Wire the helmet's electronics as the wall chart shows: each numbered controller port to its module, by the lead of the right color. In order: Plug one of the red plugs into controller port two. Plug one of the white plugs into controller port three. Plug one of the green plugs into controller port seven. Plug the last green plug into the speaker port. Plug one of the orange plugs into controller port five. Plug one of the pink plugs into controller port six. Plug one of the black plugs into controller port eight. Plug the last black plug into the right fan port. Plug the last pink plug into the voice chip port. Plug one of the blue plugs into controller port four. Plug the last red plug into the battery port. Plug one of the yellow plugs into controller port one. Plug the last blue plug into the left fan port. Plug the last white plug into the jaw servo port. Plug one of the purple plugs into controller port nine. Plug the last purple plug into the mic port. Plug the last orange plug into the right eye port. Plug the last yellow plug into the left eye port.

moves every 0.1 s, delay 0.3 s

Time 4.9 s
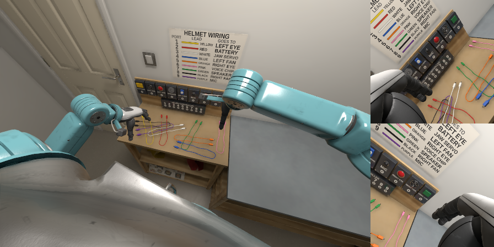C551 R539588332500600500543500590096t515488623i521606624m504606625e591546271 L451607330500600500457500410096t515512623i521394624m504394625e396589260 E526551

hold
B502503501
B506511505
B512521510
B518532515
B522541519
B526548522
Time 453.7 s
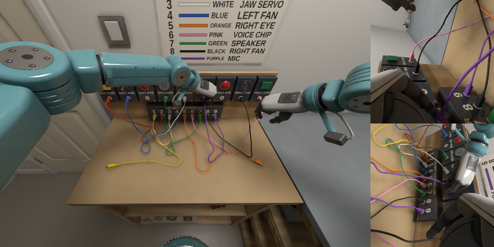C546 R568570326524590536418500557011t515528624i516565625m506543574e632527251 L520578365501581558400500501000t517463623i517443623m506464572e439523299 E500546

L501501499500489500500
L501501499500491500500
hold
hold
hold
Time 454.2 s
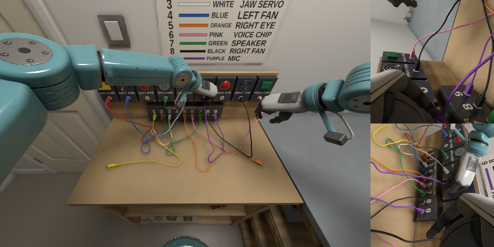C546 R568570326524590535418500557011t515528624i516565625m506543574e632526250 L520578364495581558400500492000t515464623i517443623m506465572e441518298 E500546

R500505498500507500500 Lt502489496i502511496
R501511496501514499500 L500500499t501500500i500501500
R501520492502524497500 Lt500501500i500499500
R502526490502533496500e489497526 L500500498t500501500i500499500
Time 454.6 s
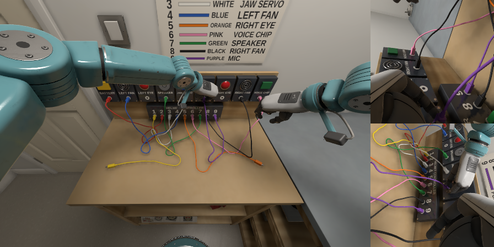C546 R568571326525590535420500560011t515528624i516565625m506543574e632527251 L520579364495581558400500490000t515464623i517443624m506465572e441518298 E500546

R501528490503538496500e482496539 L500493492t500502500i500499500
R502528490503539496500e474499547 L497486485
R503529489502539496500e467503550 L481483477499497500500e473485494
R503529490501539495500 L464484472498493500500t500503500i499498500m500498500
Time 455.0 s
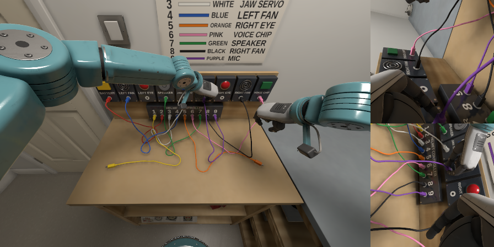C546 R569579322540588524447501585011t515528624i516565625m506543574e627526261 L520578363494581558400500490000t515466623i517440624m506465572e441517297 E500546

R503529490500539494500 L451488473497491499500t500504501i499497501m500495502
R504530490499538494500e461510538 L444496476496490500500i499496501
R504528491499536495500e460499532 L441499479495490500500t500503501m501497501
R504524493499533496500e466495524 L441500479495490499500m501498500
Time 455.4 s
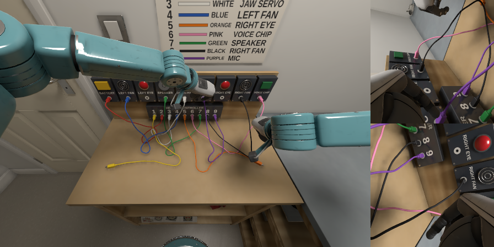C546 R571592317552585500501500600011t515528624i516565625m506543574e613530280 L510571353491582557401500484002t515468623i516439624m506463572e425509293 E500546

R503517494499524497500e474495516 L441500479495489499500i500499500m500498500
R502511496499515498500e485495509 L441500479496489499500
R501505498499507499500e493497504 L441500479496489499500m500498501
Re498499501 L440500480496490499500
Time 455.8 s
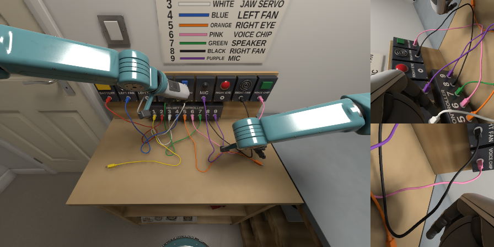C546 R573603312550582472549499587011t515528624i516565625m506543574e599529291 L485571344485585550405501470009t514471624i516435625m507459573e404507284 E500546

R500500500 L440500480495490499500
L441500479496489499500m500499501
L445500480496490499500
L450501483496491499500e471526460
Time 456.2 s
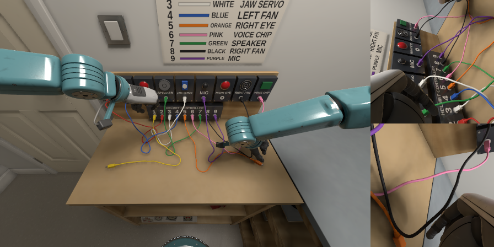C546 R573605311549581466557500582011t515528624i516565625m506543574e596529292 L460571335480588543410501456011t514472624i516435625m507457574e384511268 E500546

L463501488497493500500
L476501492498496500500
L489500497499498500500
L496500499
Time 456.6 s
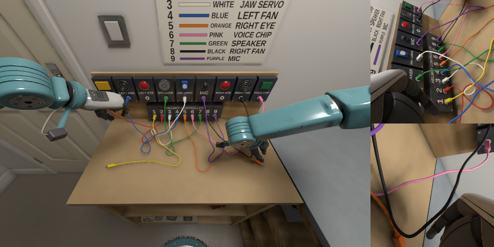C546 R573605311549581467557500582011t515528624i516565625m506543574e597529292 L438570326476590536417501444011t514472624i516435625m507456574e372520251 E500546

hold
hold
R499512500501501501500
R497523500501501502500
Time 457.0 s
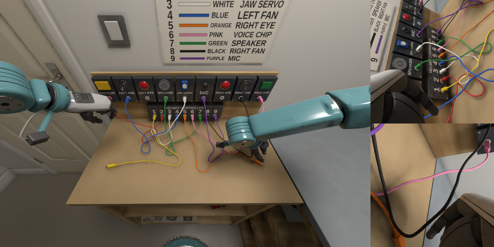C546 R573605311549581467557500582011t515528624i516565625m506543574e596529292 L433570325476591534419500442011t514472624i516435625m507456574e370522248 E500546

R498524500
R499518500
R500513499
R500509500
